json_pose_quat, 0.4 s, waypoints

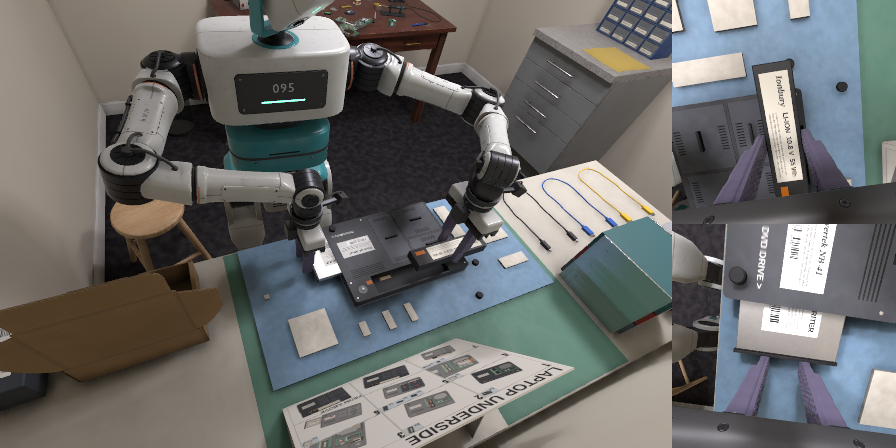R 394 -3 896, 0 0 -100, 100 9 0, 40. L 477 348 962, 0 -1 -100, 100 9 0, 49. Base. Camera 850 -126 1631, -58 25 -77, 28 95 9
{"right": {"position": [0.394, -0.003, 0.896], "rotation": [0.000, 0.673, 0.739, -0.002], "gripper": 0.040}, "left": {"position": [0.477, 0.348, 0.962], "rotation": [0.001, 0.675, 0.738, -0.002], "gripper": 0.049}, "base": [0.000, 0.000, 0.000]}

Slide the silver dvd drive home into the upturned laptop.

{"right": {"position": [0.391, 0.039, 0.896], "rotation": [0.002, 0.671, 0.742, 0.002]}, "left": {"position": [0.478, 0.348, 0.963], "gripper": 0.038}}
